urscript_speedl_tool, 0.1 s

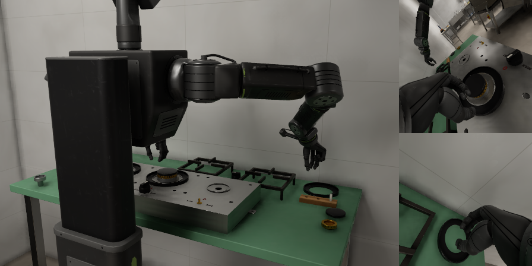R 399 424 1279, -1 100 -1, 72 1 69, 20, tips 13 23 104, 20 55 105, 5 56 105, -8 34 55, -18 33 49. L -164 392 1306, 0 100 0, -92 0 39, 24, tips 12 -21 104, 20 -57 106, 5 -57 105, -8 -34 56, -18 -33 50. Base. Camera 521, 0 22 97, 100 1 0

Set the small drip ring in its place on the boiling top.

speedl(in_tool([-0.063, 0.165, 0.081, 0.02, -0.02, 0.62]), a=5) # right
rq_move(223) # right
set_thumb([0.000, -0.014, -0.001]) # right
set_index([0.000, 0.000, 0.000]) # right
set_middle([0.000, 0.000, 0.000]) # right
set_ring([0.000, 0.000, 0.000]) # right
set_little([0.000, 0.000, 0.000]) # right
speedl(in_tool([0.000, 0.000, 0.000, 0.00, 0.00, 0.00]), a=5) # left
rq_move(178) # left
set_thumb([0.000, 0.000, 0.000]) # left
set_index([0.000, 0.000, 0.000]) # left
set_middle([0.000, 0.000, 0.000]) # left
set_ring([0.000, 0.000, 0.000]) # left
set_little([0.000, 0.000, 0.000]) # left
set_base([0.000, 0.000, 0.00])
